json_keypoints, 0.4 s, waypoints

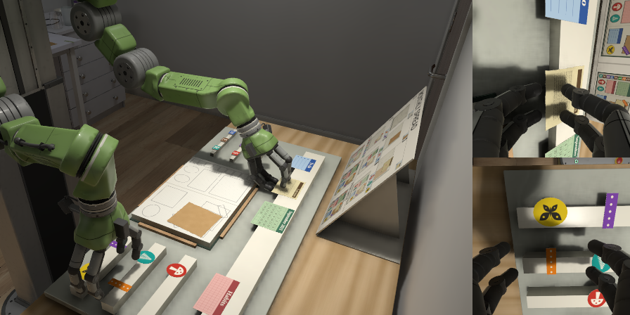R 452 -283 71, 0 0 -100, -2 100 0, 92, tips 19 -56 147, 18 52 147, -18 52 147, -18 -51 147. L 617 174 46, 57 0 -82, 82 0 57, 22, tips 18 19 147, 18 -19 146, -18 -19 146, -18 19 146. Base. Camera 868 -663 657, -35 77 -53, 90 43 5
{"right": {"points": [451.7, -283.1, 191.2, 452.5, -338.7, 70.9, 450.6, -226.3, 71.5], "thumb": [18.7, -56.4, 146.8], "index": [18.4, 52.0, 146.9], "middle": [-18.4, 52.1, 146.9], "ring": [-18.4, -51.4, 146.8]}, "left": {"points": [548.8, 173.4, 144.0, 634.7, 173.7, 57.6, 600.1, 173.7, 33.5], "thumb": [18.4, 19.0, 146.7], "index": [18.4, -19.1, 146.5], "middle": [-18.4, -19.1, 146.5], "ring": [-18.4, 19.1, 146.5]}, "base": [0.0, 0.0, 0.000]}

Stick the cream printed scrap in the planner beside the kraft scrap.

{"right": {"points": [451.7, -283.2, 191.2, 452.3, -324.4, 70.9, 450.8, -240.8, 71.4], "thumb": [18.7, -43.5, 146.8], "index": [18.4, 33.2, 132.3], "middle": [-18.4, 33.4, 132.3], "ring": [-18.4, -31.2, 130.5]}, "left": {"points": [561.0, 172.7, 140.5, 647.2, 173.8, 54.3, 612.2, 173.5, 29.9], "index": [18.4, -19.4, 147.0], "middle": [-18.4, -19.4, 147.0], "ring": [-18.4, 19.3, 147.0]}, "base": [-0.3, -0.4, 0.000]}
